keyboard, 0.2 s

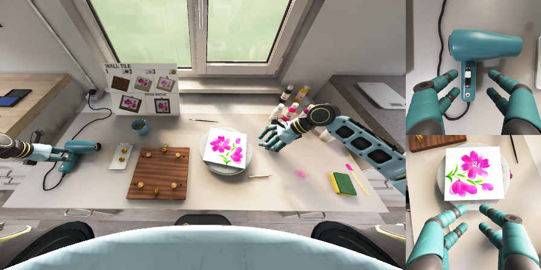R 269 499 311, -46 88 11, 24 1 97, 20, tips 19 -18 131, 19 18 131, -19 18 131, -19 -18 131. L -650 569 277, 0 95 30, 100 0 0, 51, tips 19 33 131, 19 -34 132, -19 -33 131, -19 33 131. Base. Head 0 55. Camera 653, 0 82 57, 100 0 0

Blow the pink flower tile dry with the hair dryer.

L> a4 i1 x1
